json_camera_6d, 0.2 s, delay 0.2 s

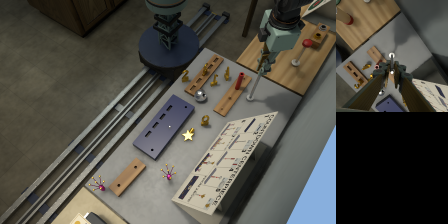R 373 -171 1049, 4 49 87, 12 86 -49, 11. Base. Camera 1077, -4 -48 -87
{"arm": {"position": [0.373, -0.171, 1.049], "rotation": [0.992, -0.124, 0.024, 0.119, 0.863, -0.491], "gripper": 0.011}, "base": [0.000, 0.000, 0.000]}

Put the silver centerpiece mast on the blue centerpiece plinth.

{"arm": {"position": [0.367, -0.182, 1.025], "rotation": [0.990, -0.139, 0.032, 0.137, 0.860, -0.491], "gripper": 0.000}, "base": [0.000, 0.000, 0.000]}
